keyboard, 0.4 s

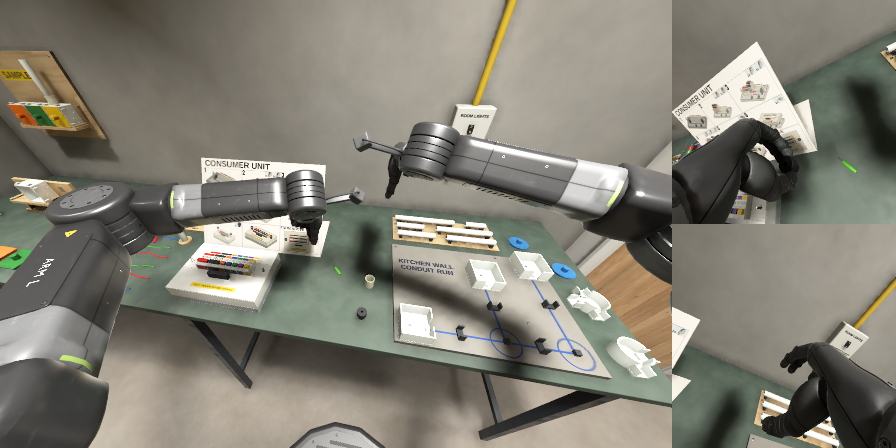R 137 276 496, -7 92 38, 27 -35 90, 72, tips 15 3 125, 24 91 125, 6 90 125, -10 40 67, -21 39 60. L -62 409 435, 0 100 0, 21 0 -98, 19, tips 15 -30 124, 23 -64 125, 6 -64 125, -10 -43 56, -22 -42 51. Base. Head 10 39. Camera 576, 0 65 76, 100 0 0

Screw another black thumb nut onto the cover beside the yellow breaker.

R> d5 f54 s59 i2 q17 l7 L> x15 thumb -1 -1 -1
